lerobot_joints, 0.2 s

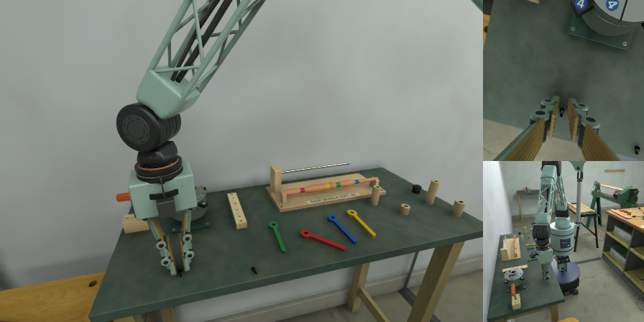R joints 25 43 95 0 42 57, 778 -351 886, 0 0 -100, -99 -13 0, 18. Torso joints 75. Base. Camera 699 93 1325, -17 -90 -40, -98 21 -4
{"j1.pos": 25.2, "j2.pos": 43.4, "j3.pos": 94.7, "j4.pos": 0.3, "j5.pos": 42.0, "j6.pos": 57.0, "grip.pos": 10, "t1.pos": 75.4, "forward.pos": 0.0, "left.pos": 0.0, "turn_left.pos": 0.0}

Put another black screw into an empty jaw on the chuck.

{"j1.pos": 25.2, "j2.pos": 43.7, "j3.pos": 94.7, "j4.pos": 0.3, "j5.pos": 41.6, "j6.pos": 57.2, "grip.pos": 11, "t1.pos": 75.4, "forward.pos": 0.1, "left.pos": -0.1, "turn_left.pos": 0.0}
